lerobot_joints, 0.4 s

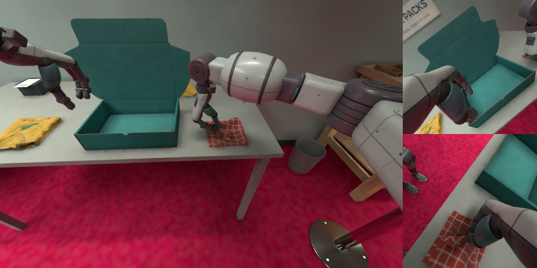R joints 117 29 -85 85 82 -94 -31, 775 -117 53, -3 -64 -76, 4 76 -64, 0, tips 18 51 153, 25 68 155, 6 68 154. L joints 122 71 -71 115 76 -75 34, 712 337 248, 1 0 -100, -98 18 -1, 39, tips 21 -28 154, 30 -88 155, 6 -88 154. Torso joints 333. Base. Head -5 42. Camera 248 -7 489, 74 -7 -67, -9 -100 0
{"right_j1.pos": 116.8, "right_j2.pos": 28.9, "right_j3.pos": -84.5, "right_j4.pos": 85.5, "right_j5.pos": 82.1, "right_j6.pos": -94.2, "right_j7.pos": -31.1, "right_grip.pos": 0, "right_thumb_x.pos": 18.2, "right_thumb_y.pos": 51.0, "right_thumb_z.pos": 153.2, "right_index_x.pos": 25.2, "right_index_y.pos": 67.8, "right_index_z.pos": 155.4, "right_middle_x.pos": 6.0, "right_middle_y.pos": 68.3, "right_middle_z.pos": 154.1, "left_j1.pos": 121.9, "left_j2.pos": 71.1, "left_j3.pos": -70.9, "left_j4.pos": 115.3, "left_j5.pos": 76.2, "left_j6.pos": -74.9, "left_j7.pos": 34.3, "left_grip.pos": 33, "left_thumb_x.pos": 21.1, "left_thumb_y.pos": -28.2, "left_thumb_z.pos": 153.6, "left_index_x.pos": 30.2, "left_index_y.pos": -87.8, "left_index_z.pos": 154.6, "left_middle_x.pos": 5.6, "left_middle_y.pos": -88.0, "left_middle_z.pos": 154.4, "t1.pos": 333.1, "forward.pos": 0.0, "left.pos": 0.0, "turn_left.pos": 0.0, "pan.pos": -5.1, "tilt.pos": 42.1}

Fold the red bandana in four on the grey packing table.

{"right_j1.pos": 116.8, "right_j2.pos": 25.3, "right_j3.pos": -86.6, "right_j4.pos": 83.5, "right_j5.pos": 79.8, "right_j6.pos": -96.0, "right_j7.pos": -29.5, "right_grip.pos": 0, "right_thumb_x.pos": 24.6, "right_thumb_y.pos": 80.2, "right_thumb_z.pos": 140.1, "right_index_x.pos": 28.9, "right_index_y.pos": 45.0, "right_index_z.pos": 145.9, "right_middle_x.pos": 6.6, "right_middle_y.pos": 59.3, "right_middle_z.pos": 149.9, "left_j1.pos": 121.9, "left_j2.pos": 71.1, "left_j3.pos": -70.9, "left_j4.pos": 115.3, "left_j5.pos": 76.3, "left_j6.pos": -74.9, "left_j7.pos": 34.3, "left_grip.pos": 33, "left_thumb_x.pos": 21.2, "left_thumb_y.pos": -28.2, "left_thumb_z.pos": 153.7, "left_index_x.pos": 30.2, "left_index_y.pos": -87.5, "left_index_z.pos": 154.6, "left_middle_x.pos": 5.7, "left_middle_y.pos": -87.7, "left_middle_z.pos": 154.4, "t1.pos": 333.1, "forward.pos": -0.1, "left.pos": 0.1, "turn_left.pos": 0.0, "pan.pos": -5.2, "tilt.pos": 41.9}
